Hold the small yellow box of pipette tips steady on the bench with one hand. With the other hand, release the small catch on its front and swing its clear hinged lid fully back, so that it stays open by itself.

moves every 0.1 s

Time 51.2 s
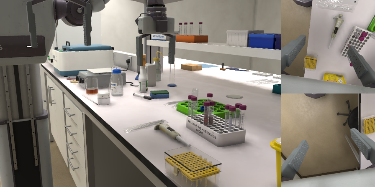C513 R459508413500600500590500543104e398433418 L515528485500600500590500543104e511431541

R498499501 L498499501
R500502501500496498500 L501502500498505499500
R504507500501490495494e495500495 L506508498496513497500
R508513500502481492500e490503488 L511513496493521495500
R512518500502474489494e487509481 L513516495492526493500
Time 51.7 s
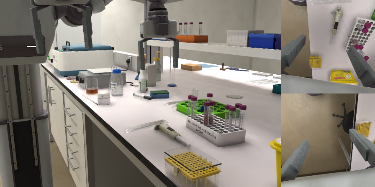C513 R462512413507600502581493559097e396433415 L518532483503600493597498524104e513434544

R515522500501468485500 L516519494491530490500
R517525499500463483495 L518523493490535487500
R518527499497461481500 L519526491490539485500
R519528500495461479495 L518527489490540482500
R518527501493462478500e484526477 L517527488491539480500
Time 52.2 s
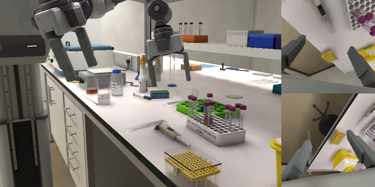C513 R472525412533594512525480595084e387444402 L528545478515594470590474464104e517452555

R517527500491462477494 L515527487492539477500
R517527500488463477500 L513526485494538475500
R516527500486465476494 L511526483495536474500
R516527501484466475500 L508526481495535472500
R516527500483467475495 L505525480496534471500
